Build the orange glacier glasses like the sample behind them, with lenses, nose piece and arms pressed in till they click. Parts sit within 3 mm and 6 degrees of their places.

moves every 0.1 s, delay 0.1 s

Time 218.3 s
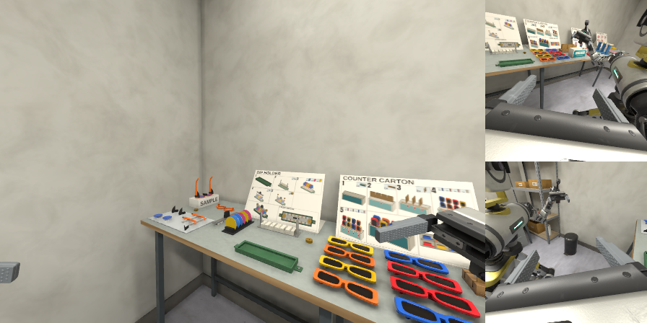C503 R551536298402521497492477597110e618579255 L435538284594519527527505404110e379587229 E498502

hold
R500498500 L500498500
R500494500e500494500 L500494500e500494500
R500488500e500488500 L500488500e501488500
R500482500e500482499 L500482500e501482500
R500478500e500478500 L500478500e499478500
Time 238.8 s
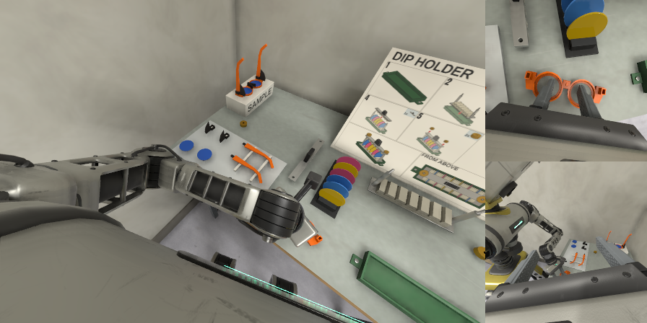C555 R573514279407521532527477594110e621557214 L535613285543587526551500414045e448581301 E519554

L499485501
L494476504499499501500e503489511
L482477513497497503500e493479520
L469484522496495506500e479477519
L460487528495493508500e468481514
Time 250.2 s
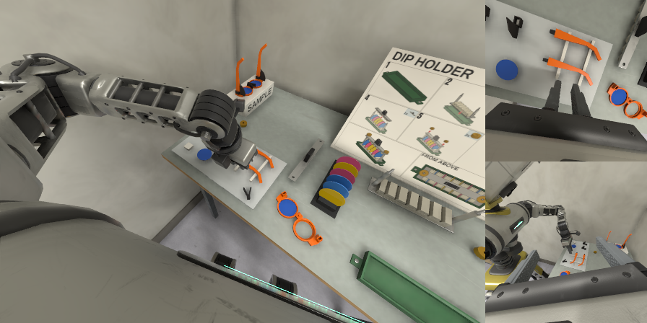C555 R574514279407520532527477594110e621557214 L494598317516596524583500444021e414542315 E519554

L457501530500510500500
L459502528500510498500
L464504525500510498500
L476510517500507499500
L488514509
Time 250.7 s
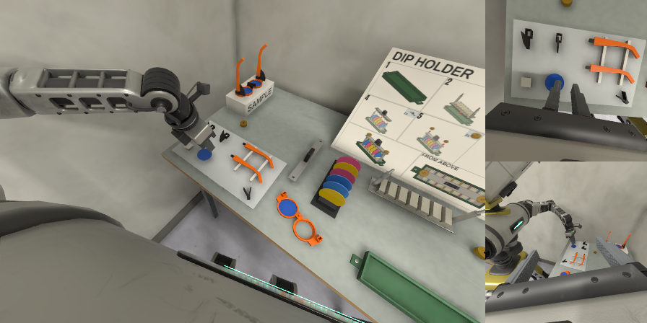C555 R574514279407520532527477594110e621557214 L472598333521595522571500430021e392535299 E519554

L496510503500501500500
L499504500
hold
hold
L500500500500500500539
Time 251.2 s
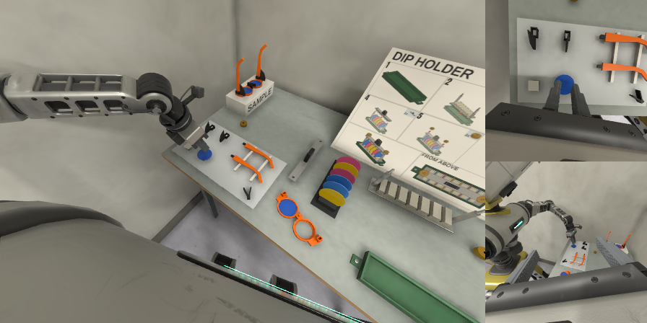C555 R573514279407521532527477594110e621557214 L469602335522595521569500428021e390536297 E519554

hold
hold
hold
L500502500
L501510501
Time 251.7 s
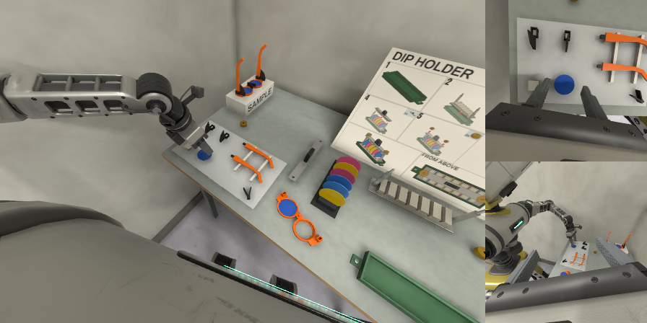C555 R574514279407521532527477594110e621557214 L469602335522595521569500428060e390536297 E519554

L501520501
L500521501
L500516500
L500509500
hold
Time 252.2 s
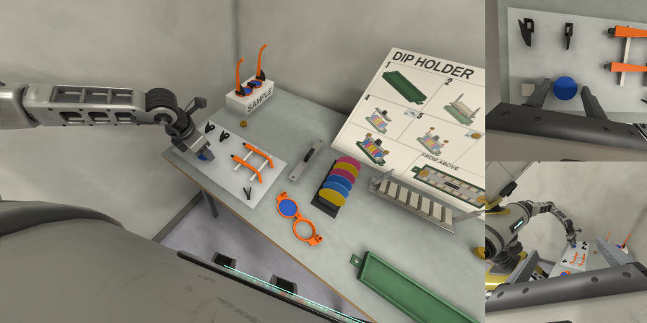C555 R574514279407521532527477594110e621557214 L469610335522595521569500428060e392539298 E519554

hold
hold
L500500500500500500484
Le500497501
hold
hold
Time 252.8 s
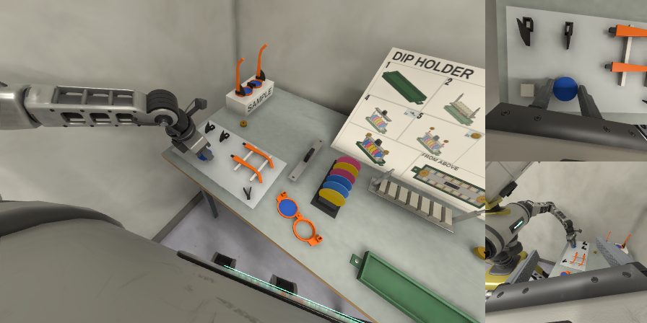C555 R573514279407521532527477594110e621557214 L469611335522595521569500428047e392538299 E519554

hold
hold
L502488499500501500500
L505477496501502501500
L514479488502507503500
L524488479503513505500
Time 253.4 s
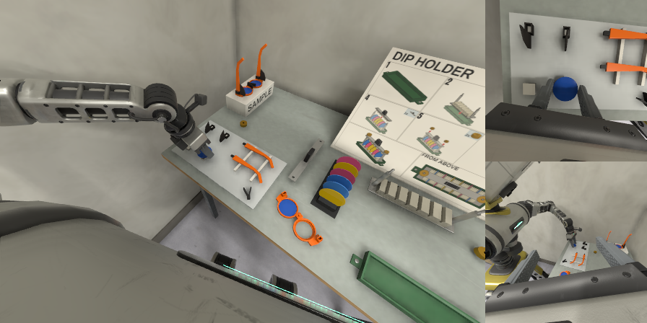C555 R574514279407521532527477594110e621557214 L470606335522595521568501427047e392537299 E519554

L531491475503516506500
L533492473503517507500e528503525
L533492473503518507500e533502526
L534494472503518506500e536504525
L535496471502518503500e536504522
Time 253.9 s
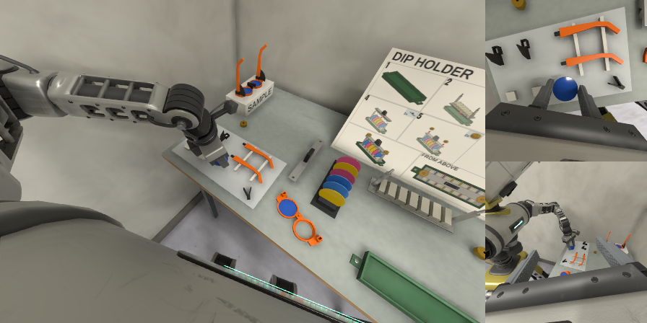C555 R573514279407521532527477594110e621557214 L485601322518596521544512411047e404539310 E519554

L536497471500518501500
L536499471500519500500
L536499470500519500500
L536500470500519500500
L536500470500519500500
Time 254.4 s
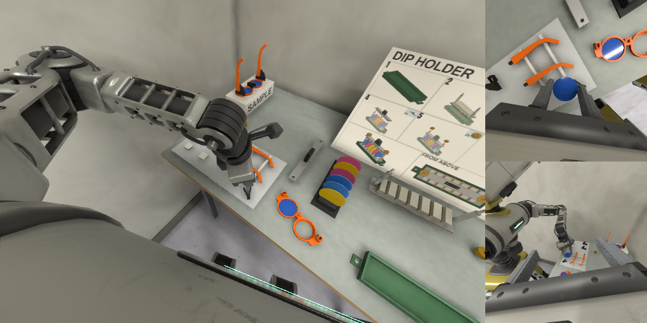C555 R573514279407521532527477594110e621557214 L504599306521596517511515402047e424541320 E519554

L535501470499518499500
L534503471497518499500
L532504472495518499500
L531506472494517498500
L531506472493517498500e529505498
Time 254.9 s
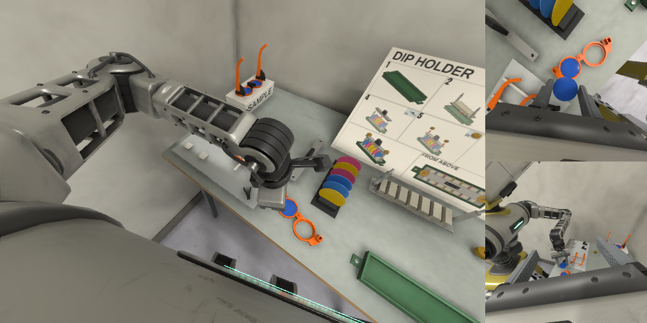C555 R573514279407521532527477594110e621557214 L523600290525597505478511403047e446545322 E519554

L530506473493517499500
L527506476493516499500
L522508479494513499500
L513513487496508499500
L505517495
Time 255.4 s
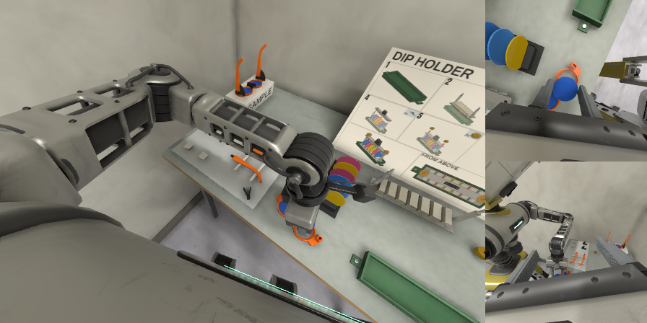C555 R573514279407521532527477594110e621557214 L538604277526595486451501413047e460548320 E519554

L501512499
L500505500
hold
hold
L500505501
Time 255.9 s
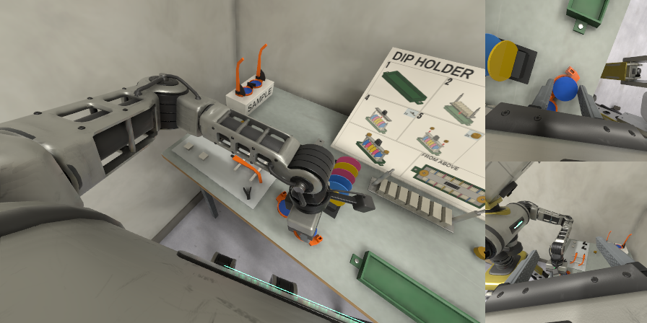C555 R573514279407521532527477594110e621557214 L539609276526595484448500414047e461551319 E519554

L500509501
L500510500
L500508500
L500505500
hold
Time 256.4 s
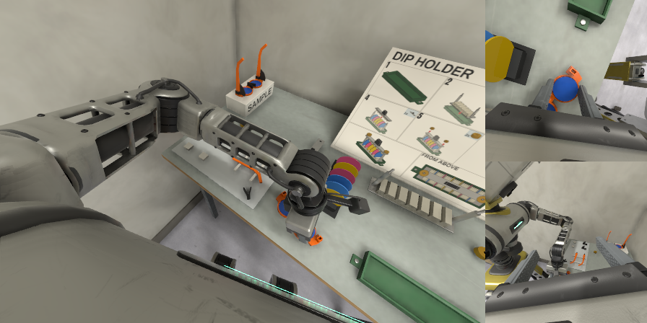C555 R573514279407521532527477594110e621557214 L539612276526595484448499414047e461553318 E519554

hold
L499501500500500500510
L499501500500500500507
hold
hold
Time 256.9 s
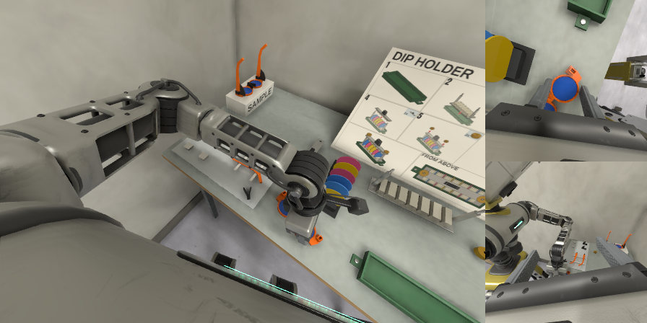C555 R573514279407521532527477594110e621557214 L539612276527595484448500414054e461553318 E519554

L500500500
L500496500
L500495500
hold
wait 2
L500500500500500500460
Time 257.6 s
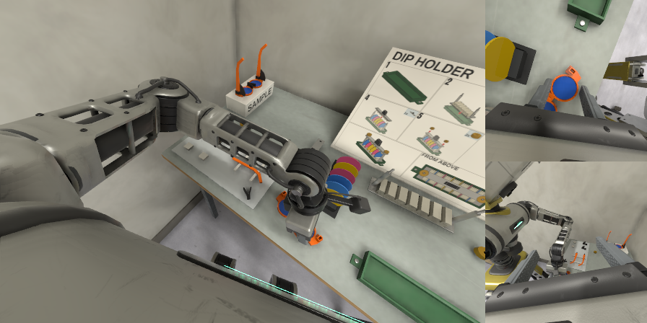C555 R573514279407520532527477594110e621557214 L539611276526595484448500414054e461553319 E519554

L500500500500500500460
L500500500500500500473
hold
L501502500
L502505500
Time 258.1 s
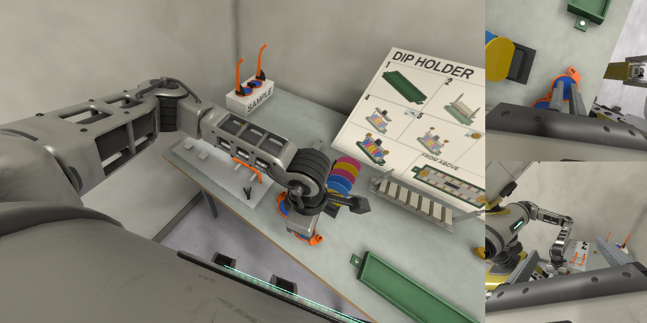C555 R574514279407521532527477594110e621557214 L539611276526595484448500414012e461553319 E519554

L503508499
L502509500
L500510500
L499514500
L499515500
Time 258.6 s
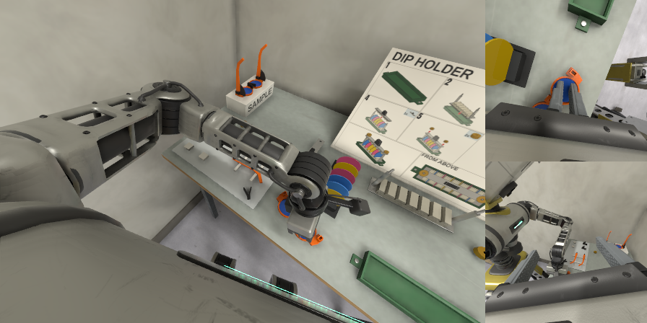C555 R574514279407521532527477594110e621557214 L540613276527595484448500414012e462554318 E519554

L499515500500500501500
hold
hold
L499503500500500501509
L498491501
L494484503502504501500
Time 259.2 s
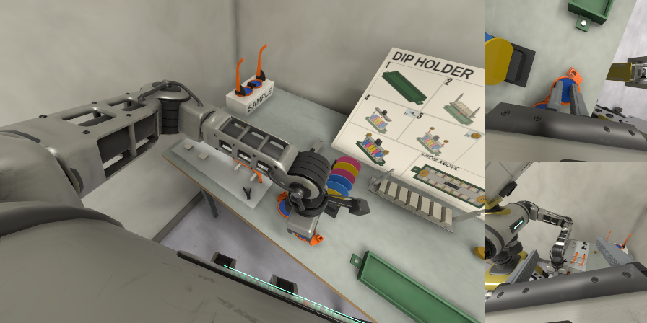C555 R573514279407520532527477594110e621557214 L540613276526595484448500414021e462554318 E519554

L490482506505508500500
L484487510507511501500
L480491513508514501500
L478493514508516501500
L478494514508516502500
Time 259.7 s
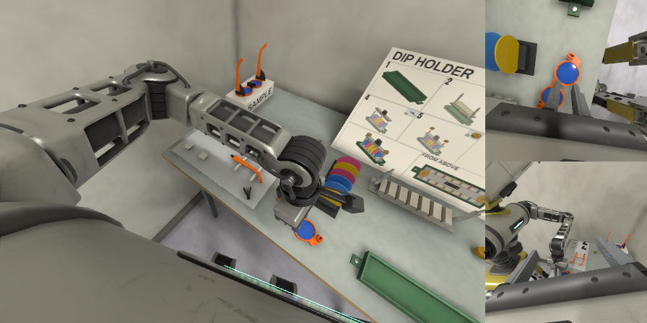C555 R574514279407520532527477594110e621557214 L532606280523597490433508426021e458547321 E519554

L477495514506516502500
L476496513504517503500
L476497513504517503500
L476497513503517503500
L476498514502517503500
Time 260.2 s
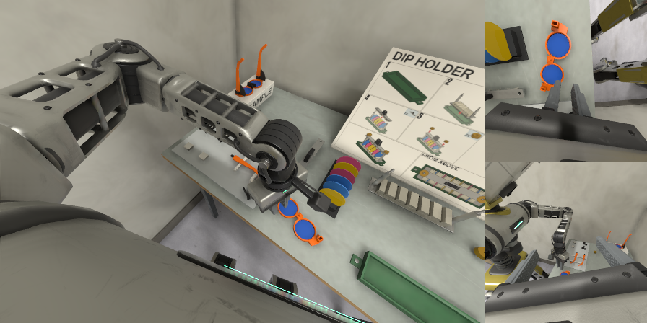C555 R574514279407520532527477594110e621557214 L520603288516598493414511451021e448540323 E519554

L476499513500517504500
L477501512498516505500e482490500
L478502511496516505500
L479502510495515505500
L482503508495513505500
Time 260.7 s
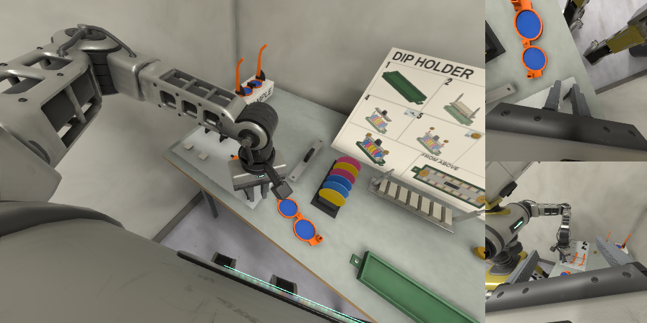C555 R574514279407520532527477594110e621557214 L507603294506599487402503479021e437535323 E519554

L488509506497509503500
L494513503
L498510501500501501500
hold
hold
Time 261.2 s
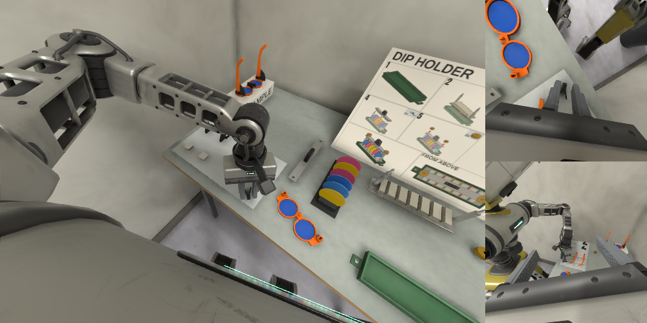C555 R573514279407521532527477594110e621557214 L503607296500598483401499490021e434536323 E519554

hold
L501505500500500499500
L501510500
L500512500500500499500
L500510500
L500506500
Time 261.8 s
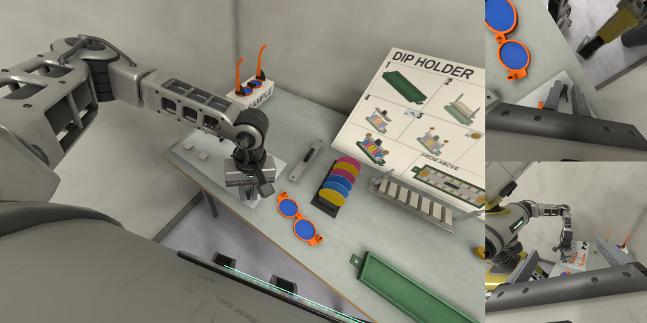C555 R573514279407521532527477594110e621557214 L503611296501598483401500490021e434538322 E519554

hold
hold
L500500500500500500479
hold
hold
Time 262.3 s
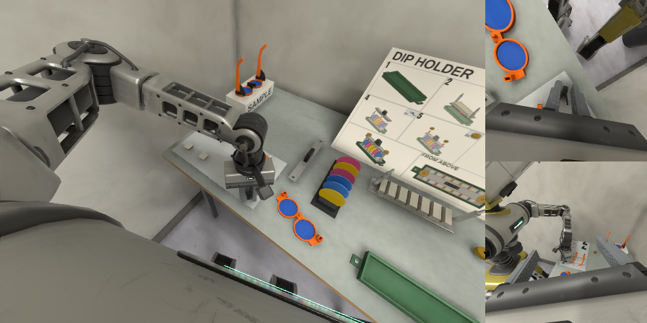C555 R574514279407521532527477594110e621557214 L503612296502598483401500490008e434539322 E519554

hold
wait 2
L502489500
L504479499500498500500
L505481499501492500500
L506491498502487500500
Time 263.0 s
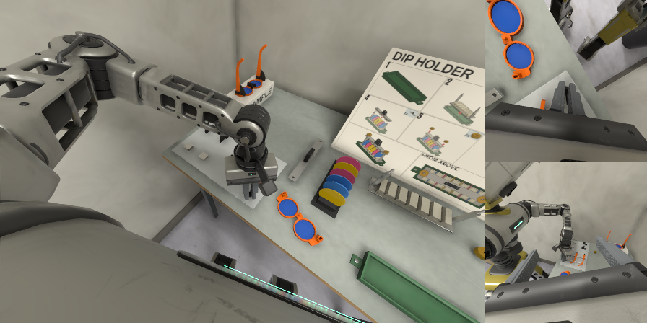C555 R573514279407520532527477594110e621557214 L504607296502599483401500487008e435537323 E519554

L509496498503483499500
L511497497503482499500
L511497497503482500500
L510497497503482500500e510496502
L510496497502482499500
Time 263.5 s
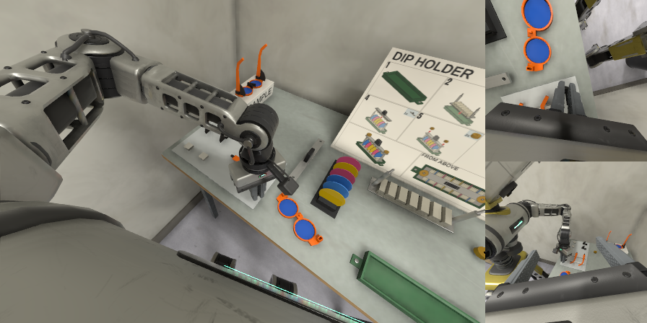C555 R573514279407521532527477594110e621557214 L509604295507599490410502457008e437537323 E519554

L511496498502482499500
L511497498502482500500
L511498498502482500500
L511498496501482499500
L511498496501482499500
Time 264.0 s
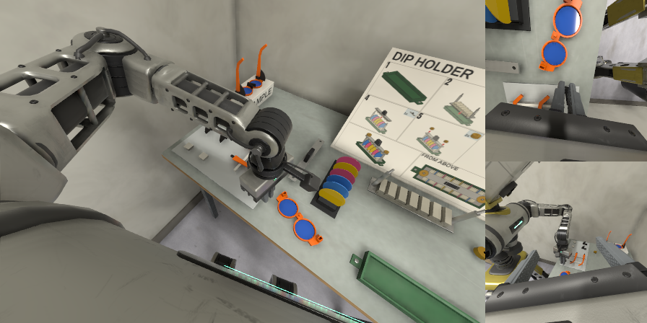C555 R573514279407521532527477594110e621557214 L515603293510599496429505430008e443536324 E519554

L510499496500482499500
L511499497499481499500
L511499497499481499500
L511499497500482499500
L511499497500482499500
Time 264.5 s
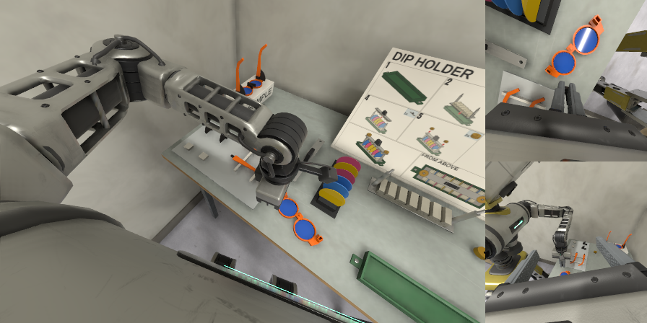C555 R573514279407521532527477594110e621557214 L521602291513599500457505410008e449538324 E519554

L511498497499482498500
L511498496499482498500
L511499497499482499500
L511500496499482499500
L511500496499482498500
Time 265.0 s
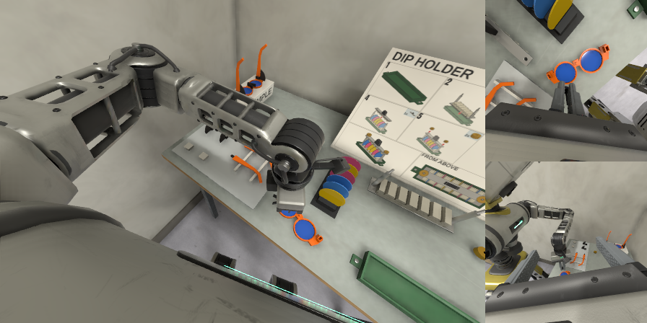C555 R573514279407521532527477594110e621557214 L527601290514599503489505401008e455541323 E519554

L511500497499482498500
L511500497499482499500
L511501496499482499500
L510501496499482499500
L510501497499482499500
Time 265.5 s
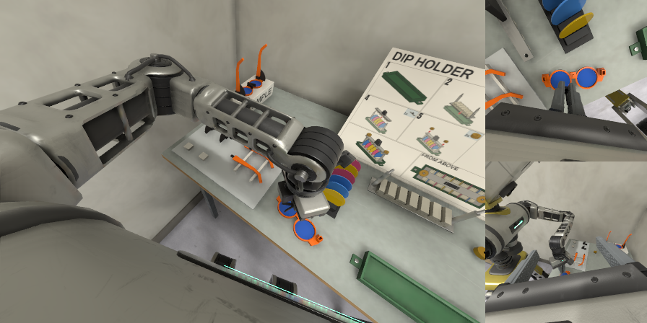C555 R573514279407521532527477594110e621557214 L532602288515599506523503403008e461544321 E519554

L510501497499482498500
L509502497499483498500e509503497
L507504497499486499500
L505510499499492500500
L503516499
